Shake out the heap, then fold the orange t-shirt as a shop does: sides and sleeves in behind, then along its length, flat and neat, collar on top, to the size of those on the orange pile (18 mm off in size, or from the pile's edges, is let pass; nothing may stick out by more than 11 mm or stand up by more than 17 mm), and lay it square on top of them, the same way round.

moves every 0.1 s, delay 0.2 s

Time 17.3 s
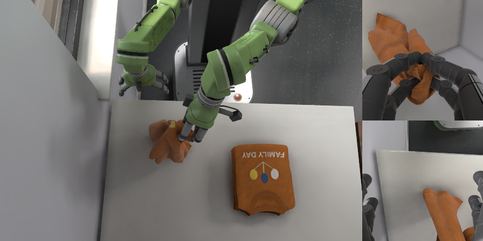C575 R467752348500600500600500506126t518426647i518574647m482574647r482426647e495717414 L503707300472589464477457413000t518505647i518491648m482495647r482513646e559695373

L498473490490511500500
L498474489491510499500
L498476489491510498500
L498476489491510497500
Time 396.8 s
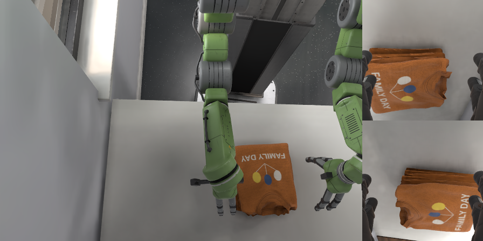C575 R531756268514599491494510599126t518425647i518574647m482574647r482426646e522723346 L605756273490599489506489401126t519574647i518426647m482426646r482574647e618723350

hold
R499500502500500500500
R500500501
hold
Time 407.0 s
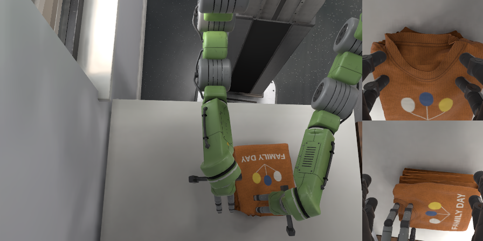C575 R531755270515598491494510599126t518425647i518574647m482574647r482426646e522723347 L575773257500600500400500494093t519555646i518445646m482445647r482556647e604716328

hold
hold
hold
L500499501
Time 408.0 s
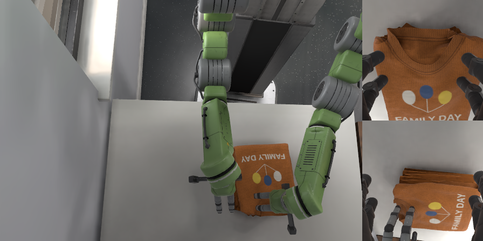C575 R531755270515598491494510599126t518425647i518574647m482574647r482426646e522723347 L574770259500600500400500494103t519560646i518440647m482441647r482560647e605716329

L497499513t500504500
L497499513499500501500t500504499
L497499512
L498500512
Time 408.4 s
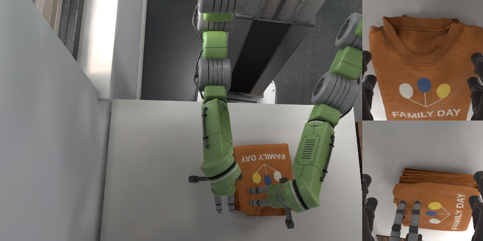C575 R531755270515598491494510599126t518425647i518574647m482574647r482426646e522723347 L573770263500600500400500494126t519571647i518426647m482426647r482574647e605716333

L498499512
L497499512
L497500513
L498500513
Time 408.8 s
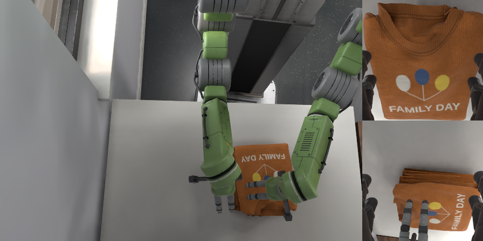C575 R531755270515598491494510599126t518425647i518574647m482574647r482426646e522723347 L572770268499600499400499494126t519574646i518426647m482426647r482574647e606718337

L499501514
L498501514
L498503514
L498504512
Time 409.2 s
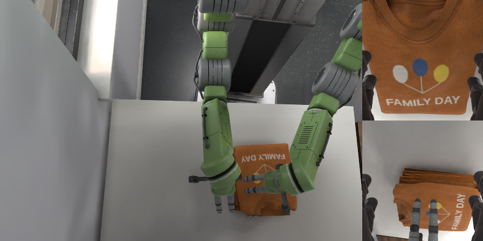C575 R531755270515598491494510599126t518425647i518574647m482574647r482426646e522723347 L571770273499600499400499494126t519574646i518426647m482426647r482574647e607719341

L499505510
L499506507
L500508505
L500509503
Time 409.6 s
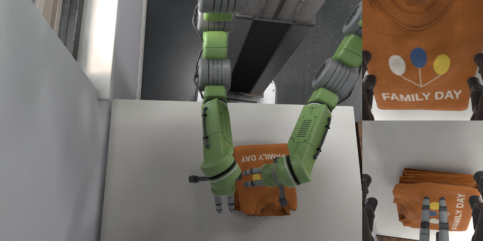C575 R531755270515598491494510599126t518425647i518574647m482574647r482426646e522723347 L570772278499600499400499494126t519574646i518426647m482426647r482574647e608720344

L501511502
L500511501
L500510501
L500506501
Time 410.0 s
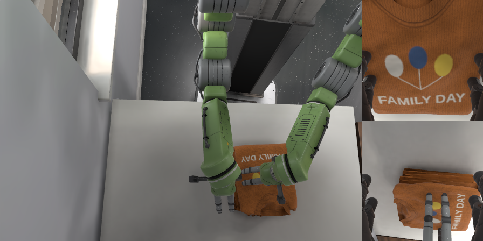C575 R531755270515598491494510599126t518425647i518574647m482574647r482426646e522723347 L570776279500600500400500494126t519574646i518426647m482426647r482574647e608722345

hold
hold
hold
hold
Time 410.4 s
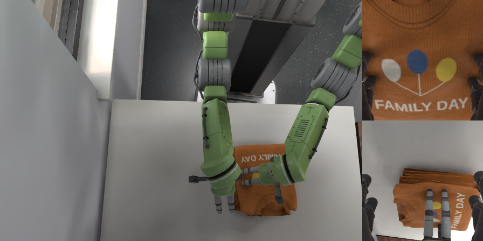C575 R531755270515598491494510599126t518425647i518574647m482574647r482426646e522723347 L569779279499600500400499494126t519574646i518426647m482426647r482574647e608723346

hold
L501500500
hold
hold
L501499501
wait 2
L500501501
L500502501
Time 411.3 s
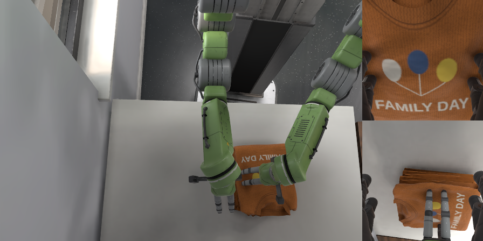C575 R531755270515598491494510599126t518425647i518574647m482574647r482426646e522723347 L570779279499600500400499494126t519574646i518426647m482426647r482574647e609723346

L501503501
L501503501
L501503501
L500503501
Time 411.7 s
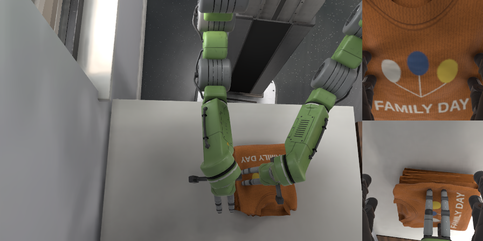C575 R531755270515598491494510599126t518425647i518574647m482574647r482426646e522723347 L570780279499600500400499494126t519574646i518426647m482426647r482574647e609723346

L501504501
L501505501501499499500
L501505501i500501500m500501500
L501499501500500500500t499499501
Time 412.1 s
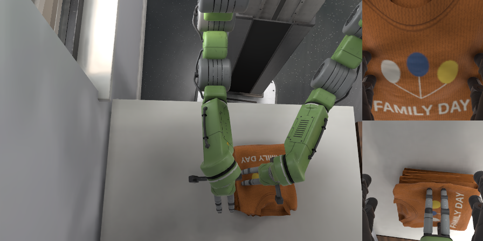C575 R531755270515598490494510599126t518425647i518574647m482574647r482426646e522723347 L570781279500600500400500494126t519574646i518426647m482426647r482574647e609724346

L501499501
Lm500501500
hold
hold
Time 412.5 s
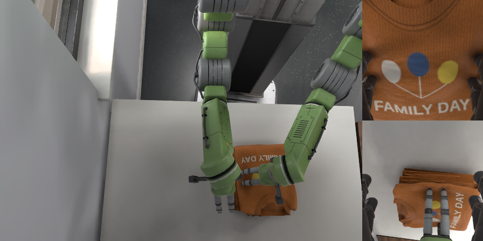C575 R531755270515598491494510599126t518425647i518574647m482574647r482426646e522723347 L570780278500600500400500494126t518574647i518426646m482426647r482574647e608723345

hold
L501497502t500500499
L501493501
L501488501
L500485501
L500486502m500499500
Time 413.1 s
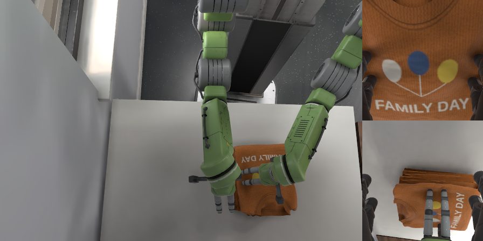C575 R531755270515598491494510599126t518425647i518574647m482574647r482426646e522723347 L570779279500600500400500494126t518574646i518426647m482426646r482574647e608723345

L500489503
L500492506
L500493510
L500494514501500500500m500501500
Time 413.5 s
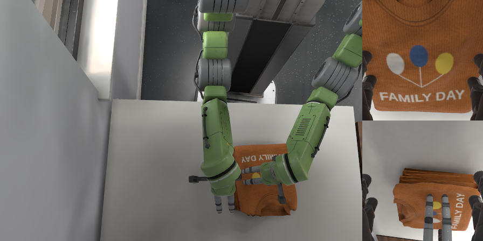C575 R531755270515598491494510599126t518425647i518574647m482574647r482426646e522723347 L570774279500600500400500494126t518574646i518426647m482426646r482574647e608721345

L500495517
L499497518
L499499518
L499500518
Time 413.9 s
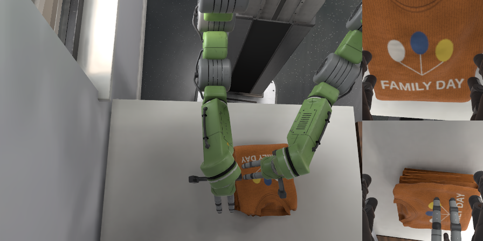C575 R531755270515598491494510599126t518425647i518574647m482574647r482426646e522723347 L570772284500600500400500494126t518574646i518426647m482426646r482574647e610720349

L499501518
L499503518
L499504516
L499505512
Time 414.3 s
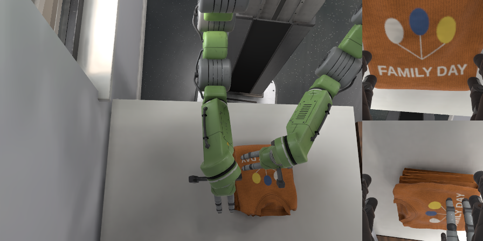C575 R531755270515598491494510599126t518425647i518574647m482574647r482426646e522723347 L569772291500600500400500494126t518574646i518426647m482426646r482574647e612721354

L500506508
L500510505
L500513503
L500512502
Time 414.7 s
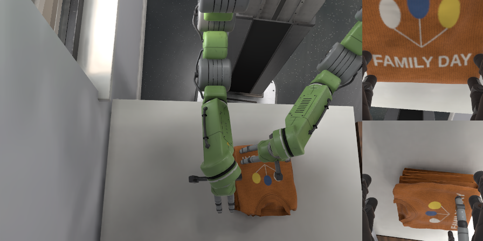C575 R531755270515598491494510599126t518425647i518574647m482574647r482426646e522723347 L568774296500600500400500494126t518574646i518426647m482426646r482574647e614722357

L500509501
hold
L501502501
L501500501
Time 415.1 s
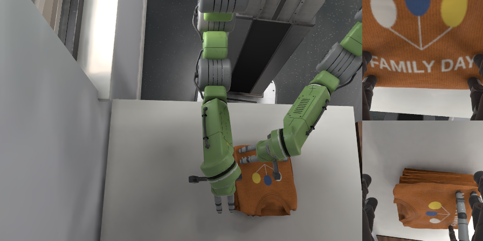C575 R531755270515598491494510599126t518425647i518574647m482574647r482426646e522723347 L568778297500600501400500494126t518574646i518426647m482426646r482574647e614724358

hold
hold
L500501501
L500502501
L500503501
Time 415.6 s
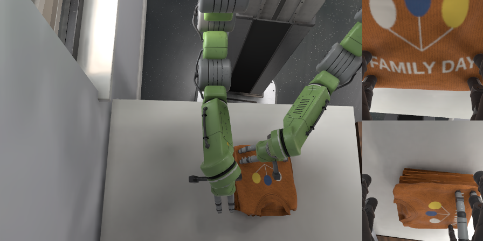C575 R531755270515598491494510599126t518425647i518574647m482574647r482426646e522723347 L568779297500600501400500494126t518574646i518426647m482426646r482574647e614725358

L500503500
L500503500499500500500m500499500
L501503501
L501503501
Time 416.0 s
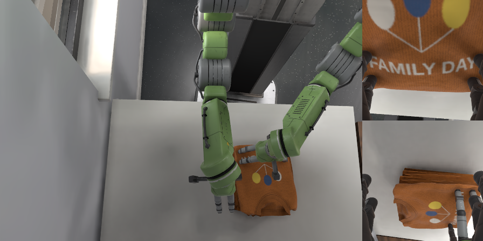C575 R531755270515598491494510599126t518425647i518574647m482574647r482426646e522723347 L568780296500600501400500494126t518574646i518426647m482426646r482574647e614725358

L501504501t501500501
L501505500i500499500
L500500500
L501499501i500500501
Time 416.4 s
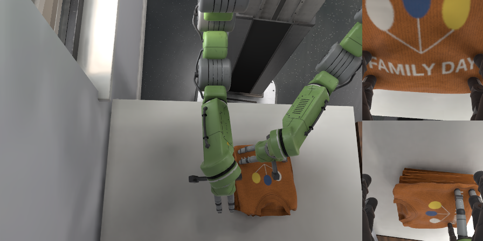C575 R531755270515598490494510599126t518425647i518574647m482574647r482426646e522723347 L568781296500600500400500494126t518574646i518426646m482426646r482574647e614725358

Li500501501
hold
Li500501500
Li500501500m500501501
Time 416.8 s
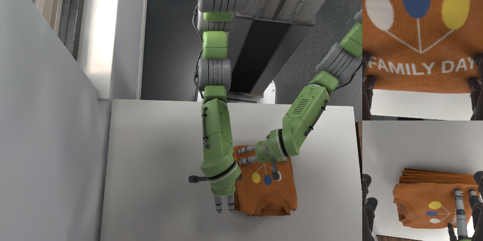C575 R531755270515598491494510599126t518425647i518574647m482574647r482426646e522723347 L568780296500600500400500494126t519574647i518425647m482426646r482574647e614725358

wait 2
L501498501i500501500
L501493501t500500499
L501486501m500500499
L500479501
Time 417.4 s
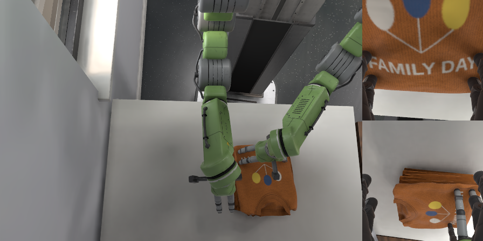C575 R531755270515598491494510599126t518425647i518574647m482574647r482426646e522723347 L568780296500600500400500494126t519574647i518426647m482426647r482574647e614725358

L500478501500499500500i500499500
L501480501500497501500
L503483500500492501500m500499500
L505484498500487501500
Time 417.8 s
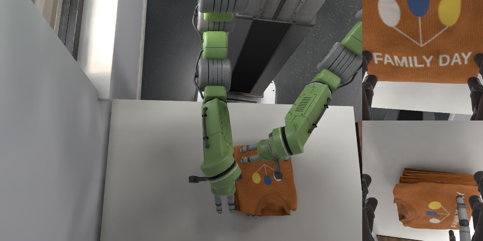C575 R531755270515598491494510599126t518425647i518574647m482574647r482426646e522723347 L568773296500600500400500493126t519574646i518427647m482427647r482574647e614722358

L509486497499484501500
L513486496499483501500
L516488496499483501500
L518489495500483501500
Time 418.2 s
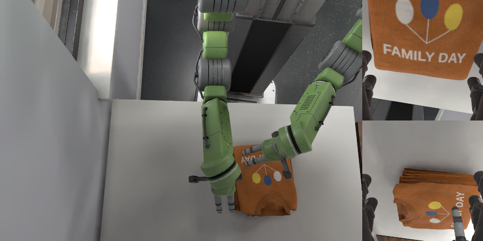C575 R531755270515598491494510599126t518425647i518574647m482574647r482426646e522723347 L571766295498600499403498475126t519574646i518426647m482426646r482574647e615721358

L519489494499483502500
L519490493499483502500
L520492493499484501500
L519492493499484501500
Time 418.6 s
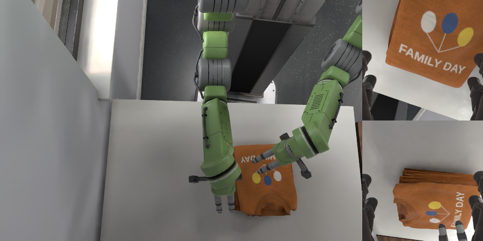C575 R531755270515598491494510599126t518425647i518574647m482574647r482426646e522723347 L577762293496600497411495454126t519574646i518426647m482426647r482574647e617720359

L518493494500483501500
L517494494500483502500
L516495493500483502500
L516495493501483503500
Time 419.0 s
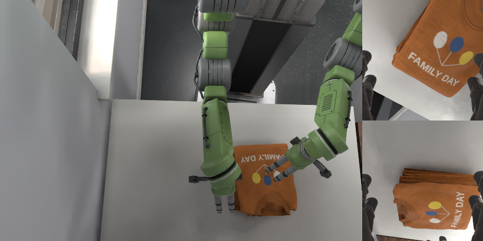C575 R531755270515598491494510599126t518425647i518574647m482574647r482426646e522723347 L585758290495600495425493435126t519574646i518426647m482426647r482574647e618720360

L516494493501483503500
L516495493501484503500
L515495493501484503500
L515495493500484503500
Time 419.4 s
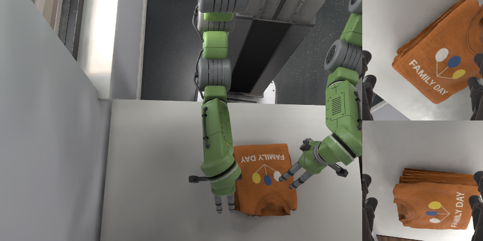C575 R531755270515598491494510599126t518425647i518574647m482574647r482426646e522723347 L592756287492600495443491418126t519574646i518426647m482426647r482574647e618720360

L516495493500484503500
L516496493501483504500
L516497492501483504500
L516497491500484503500
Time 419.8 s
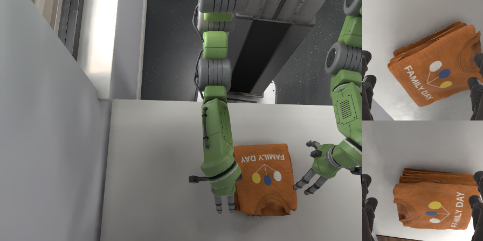C575 R531755270515598491494510599126t518425647i518574647m482574647r482426646e522723347 L598754284488599493464489407126t519574646i518426647m482426647r482574647e619721359

L516498491500484503500
L516498492501484503500
L514498493501485503500
L511499495500489502500
